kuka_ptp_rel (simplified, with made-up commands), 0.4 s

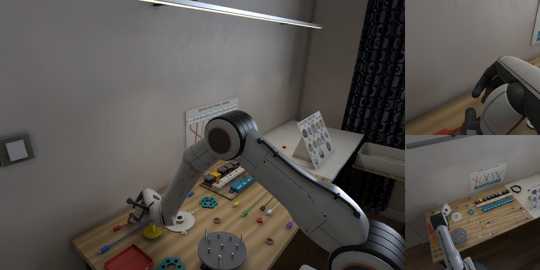R joints 1 54 96 43 -43 39, 858 -56 42, 65 20 -73, 52 -82 23, 12, tips 24 43 155, 25 91 157, 9 62 106, -14 57 93, -31 55 84. Torso joints 536. Base. Camera 106 465 717, 56 -75 -35, -80 -60 1

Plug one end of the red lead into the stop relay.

PTP_REL {A1 5.04, A2 0.59, A3 0.06, A4 -29.23, A5 1.71, A6 20.59}
GRIP(12.5)
